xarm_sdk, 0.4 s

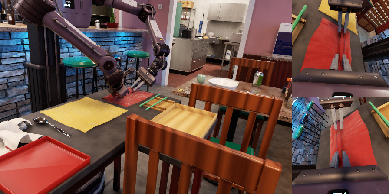R 378 65 37, -34 71 -62, 88 0 -48, 12. L 378 189 37, -34 -71 -62, -87 0 49, 12. Base. Camera 987 -743 379, -47 82 -33, 85 52 8
right.set_servo_cartesian([377.8, 65.1, 36.7, -142.2, -38.4, 64.6])
right.set_gripper_position(93)
left.set_servo_cartesian([378.2, 188.8, 37.3, 141.8, -38.2, -63.8])
left.set_gripper_position(96)
base.move(0.0, 0.0, 0.0)

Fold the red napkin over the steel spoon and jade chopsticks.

right.set_servo_cartesian([380.5, 63.4, 50.5, -151.0, -44.1, 68.9])
left.set_servo_cartesian([380.1, 189.9, 51.2, 151.3, -44.0, -68.6])
base.move(0.1, 0.0, 0.0)
